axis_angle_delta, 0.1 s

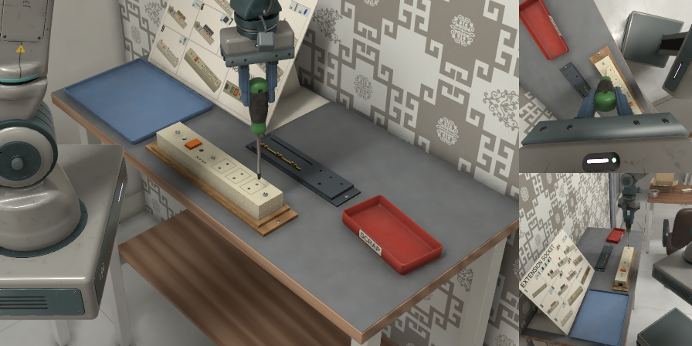R 413 172 245, 0 0 -100, -97 -25 0, 31. Base. Camera 434 -976 951, -1 80 -60, 100 1 -1

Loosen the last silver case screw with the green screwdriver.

position: 0.9 -1.0 0.0; rotation: 0.00 0.00 -1.00 26.0; gripper: 2.2
base: 0.0 0.0 0.0
